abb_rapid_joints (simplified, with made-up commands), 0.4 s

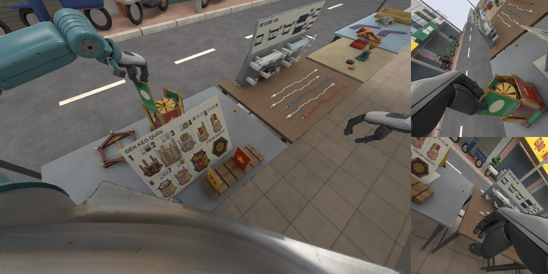R joints 78 71 -82 81 107 -48 -37, 520 -430 238, 3 -1 -100, 81 59 2, 21, tips 15 29 124, 24 65 125, 6 65 125. L joints 80 75 -71 114 63 -67 24, 490 378 329, 6 20 -98, -97 24 -1, 0, tips 15 -39 125, 24 -54 126, 6 -54 125. Torso joints 403. Base. Head 15 56. Camera 108 19 647, 54 15 -83, 26 -97 0
T_ROB_R: MoveAbsJ [77.5,71.5,-82.4,80.6,107.0,-47.9,-36.6], v10, fine, tool0;
T_ROB_R: g_MoveTo 21.3;
T_ROB_R: Set_thumb [15.0,28.6,124.0];
T_ROB_R: Set_index [24.0,64.9,125.0];
T_ROB_R: Set_middle [5.9,64.9,125.0];
T_ROB_L: MoveAbsJ [80.2,75.2,-70.9,113.8,63.3,-67.0,23.9], v10, fine, tool0;
T_ROB_L: g_MoveTo 0.3;
T_ROB_L: Set_thumb [15.2,-39.0,124.9];
T_ROB_L: Set_index [23.6,-54.5,125.5];
T_ROB_L: Set_middle [6.2,-54.0,125.4];
Set_torso [403.0];
Set_base [0.0,0.0,0.0];
Set_head [15.1,56.0];

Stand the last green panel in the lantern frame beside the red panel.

T_ROB_R: g_MoveTo 22.0;
T_ROB_R: Set_thumb [15.1,28.6,124.0];
T_ROB_R: Set_middle [5.9,64.9,124.9];
T_ROB_L: MoveAbsJ [78.8,75.4,-71.4,114.0,61.9,-65.5,24.7], v30, fine, tool0;
T_ROB_L: g_MoveTo 0.0;
T_ROB_L: Set_thumb [15.5,-45.1,123.2];
T_ROB_L: Set_index [22.9,-51.1,124.4];
T_ROB_L: Set_middle [6.5,-51.1,124.3];
Set_head [15.0,56.0];
